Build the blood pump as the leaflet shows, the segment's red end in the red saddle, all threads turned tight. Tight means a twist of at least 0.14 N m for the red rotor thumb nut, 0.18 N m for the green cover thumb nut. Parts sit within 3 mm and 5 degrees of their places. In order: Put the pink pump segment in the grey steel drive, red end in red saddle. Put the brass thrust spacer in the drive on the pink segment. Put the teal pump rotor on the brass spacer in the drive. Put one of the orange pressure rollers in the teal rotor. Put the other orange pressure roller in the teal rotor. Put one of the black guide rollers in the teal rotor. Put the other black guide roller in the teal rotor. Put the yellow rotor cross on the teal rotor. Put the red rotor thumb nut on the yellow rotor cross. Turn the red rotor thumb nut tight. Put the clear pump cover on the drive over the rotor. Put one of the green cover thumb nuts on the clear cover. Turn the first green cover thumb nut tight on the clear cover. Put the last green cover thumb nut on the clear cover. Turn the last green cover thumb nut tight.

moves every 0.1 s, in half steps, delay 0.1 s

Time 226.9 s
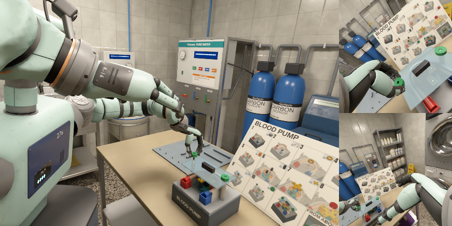C517 R494521328522556580596504471081t513490603i518589604m503590605e437532239 L527586413509599488418500443018t513477604i520446605m506446606e478560473

hold
L496498503
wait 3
L498498500502500500500
L500502500504500497500
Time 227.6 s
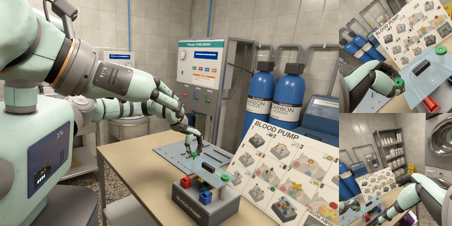C517 R494521328522556580596504471081t513490603i518589604m503590605e437532239 L527586413509599488418501443018t513477604i520446605m506446606e478560473

L500504502
L498504502
L498504500
L498504500
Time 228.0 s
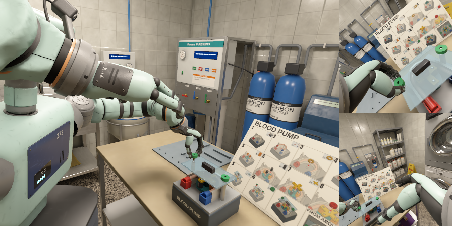C517 R494521328522556580596504471081t513490603i518589604m503590605e437532239 L527588413510599489418502443018t513477604i520446605m506446606e478561473

L498506500
L498506500
L498504500
hold
